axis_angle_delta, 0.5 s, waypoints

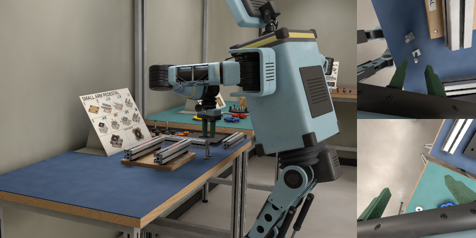R 302 -426 213, 0 0 -100, 68 74 0, 110. L 312 82 102, -1 0 -100, 97 -23 -1, 36. Base. Camera -766 1760 525, 59 -79 -17, -80 -60 1

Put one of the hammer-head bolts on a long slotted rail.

right position: 0.1 0.0 0.0
left position: -0.2 -0.1 -4.0; rotation: -0.10 -0.57 -0.82 1.2
base: 0.0 0.0 0.0
